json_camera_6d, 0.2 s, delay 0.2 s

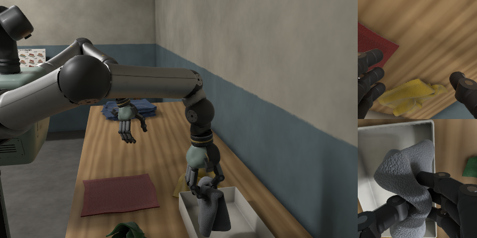R 76 203 933, 9 95 31, -98 15 -15, 9, tips 0 -9 142, 23 8 145, 0 17 147, -23 11 145. L -185 68 1480, 33 88 34, 58 -47 67, 79, tips 0 49 145, 23 -48 147, 0 -48 147, -23 -47 147. Base. Camera 674, 0 -96 -29
{"right": {"position": [0.076, 0.203, 0.933], "rotation": [0.188, 0.287, -0.939, -0.978, 0.146, -0.151], "gripper": 0.009, "thumb": [0.000, -0.009, 0.142], "index": [0.023, 0.008, 0.145], "middle": [0.000, 0.017, 0.147], "ring": [-0.023, 0.011, 0.145]}, "left": {"position": [-0.185, 0.068, 1.480], "rotation": [-0.746, 0.027, 0.665, 0.577, -0.472, 0.667], "gripper": 0.079, "thumb": [0.000, 0.049, 0.145], "index": [0.023, -0.048, 0.147], "middle": [0.000, -0.048, 0.147], "ring": [-0.023, -0.047, 0.147]}, "base": [0.000, 0.000, 0.000]}

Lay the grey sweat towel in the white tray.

{"right": {"position": [0.079, 0.245, 0.946], "rotation": [0.190, 0.288, -0.939, -0.978, 0.141, -0.155], "gripper": 0.000, "thumb": [0.000, 0.002, 0.137], "index": [0.023, 0.005, 0.143], "middle": [0.000, 0.006, 0.143], "ring": [-0.023, 0.007, 0.143]}, "left": {"position": [-0.185, 0.068, 1.480], "rotation": [-0.746, 0.028, 0.665, 0.577, -0.471, 0.667], "gripper": 0.079, "thumb": [0.000, 0.048, 0.145], "index": [0.023, -0.048, 0.147], "middle": [0.000, -0.048, 0.147], "ring": [-0.023, -0.047, 0.147]}, "base": [0.000, 0.000, 0.000]}
